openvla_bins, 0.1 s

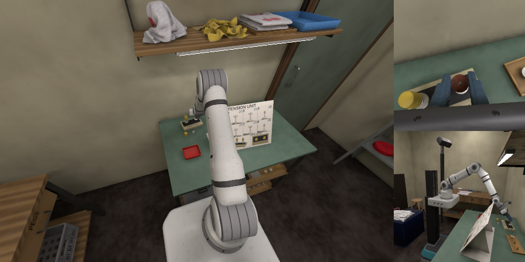R -8 -131 1074, -10 -1 99, 99 -11 10, 26. Base. Head -18 48. Camera 809, 0 -67 -74

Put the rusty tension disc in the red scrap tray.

126 139 117 128 127 127 0 128 128 128 128 128
